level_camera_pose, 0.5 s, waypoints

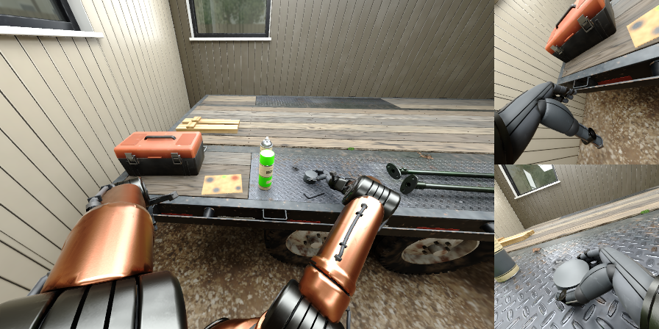R 335 562 666, -82 41 41, 45 1 89, 59, tips 13 4 104, 18 75 105, 3 76 105, -11 75 102. L -306 440 319, 0 100 0, 66 0 -75, 81, tips 13 10 103, 18 -89 104, 3 -89 105, -11 -90 102. Camera 1417, 0 59 81, 100 0 0
R584641416418541541545501589059t500500500i500500500m500500500r500500500 L423610330500600500566500425081t500500500i500500500m500500500r500500500

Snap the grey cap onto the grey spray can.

R581636418418541541545500589044t499513500i500493500m500495500r500499500
